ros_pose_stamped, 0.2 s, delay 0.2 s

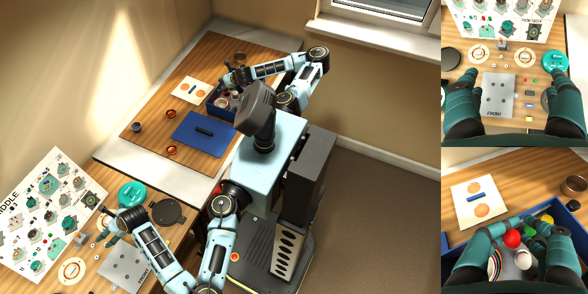R 453 -427 106, 63 -32 -71, -45 -89 0, 6, tips 19 1 127, 19 22 131, -19 17 133, -19 -27 132. L 403 416 212, 61 5 -79, 9 -100 0, 112, tips 19 66 131, 19 -66 131, -19 -66 131, -19 66 131. Base. Camera -213 603 1316, 34 -47 -82, -87 -50 -7
right_pose: {position: {x: 0.4531, y: -0.4270, z: 0.1056}, orientation: {x: 0.899, y: -0.217, z: 0.371, w: 0.088}}
right_gripper: {position: 0.0055}
right_thumb: {thumb_x: 0.0187, thumb_y: 0.0007, thumb_z: 0.1267}
right_index: {index_x: 0.0186, index_y: 0.0225, index_z: 0.1311}
right_middle: {middle_x: -0.0186, middle_y: 0.0167, middle_z: 0.1329}
right_ring: {ring_x: -0.0186, ring_y: -0.0267, ring_z: 0.1317}
left_pose: {position: {x: 0.4028, y: 0.4163, z: 0.2123}, orientation: {x: -0.945, y: -0.042, z: -0.324, w: 0.013}}
left_gripper: {position: 0.1117}
left_thumb: {thumb_x: 0.0186, thumb_y: 0.0661, thumb_z: 0.1310}
left_index: {index_x: 0.0186, index_y: -0.0661, index_z: 0.1310}
left_middle: {middle_x: -0.0186, middle_y: -0.0661, middle_z: 0.1310}
left_ring: {ring_x: -0.0186, ring_y: 0.0661, ring_z: 0.1310}
base: {forward: 0.0000, left: 0.0000, turn_left: 0.000}

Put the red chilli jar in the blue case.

right_pose: {position: {x: 0.4523, y: -0.4272, z: 0.0756}, orientation: {x: 0.899, y: -0.216, z: 0.371, w: 0.088}}
right_gripper: {position: 0.0053}
right_thumb: {thumb_x: 0.0187, thumb_y: 0.0009, thumb_z: 0.1266}
right_index: {index_x: 0.0186, index_y: 0.0223, index_z: 0.1310}
right_middle: {middle_x: -0.0186, middle_y: 0.0122, middle_z: 0.1315}
right_ring: {ring_x: -0.0186, ring_y: -0.0236, ring_z: 0.1311}
left_pose: {position: {x: 0.4025, y: 0.4164, z: 0.2123}, orientation: {x: -0.945, y: -0.042, z: -0.324, w: 0.013}}
base: {forward: 0.0001, left: 0.0001, turn_left: 0.000}
